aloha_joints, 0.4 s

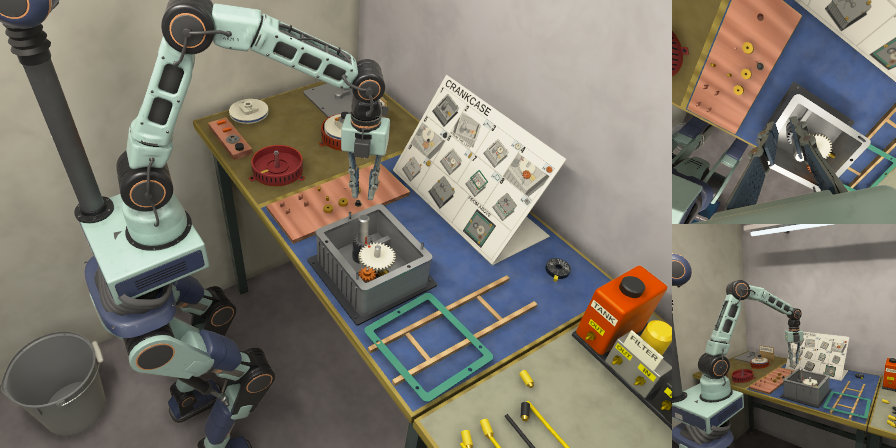R joints 11 20 -15 99 5 62 -75, 465 -194 173, 0 -1 -100, 73 -69 1, 24. Torso joints 333. Base. Camera -132 -1036 1061, 38 61 -70, 85 -53 0
[0.199, 0.342, -0.264, 1.727, 0.088, 1.079, -1.303, 0.17, 0.333, 0.000, 0.000, 0.000]

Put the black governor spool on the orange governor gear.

[0.094, 0.439, -0.204, 1.745, 0.098, 0.960, -1.253, 0.17, 0.334, 0.000, 0.000, 0.000]
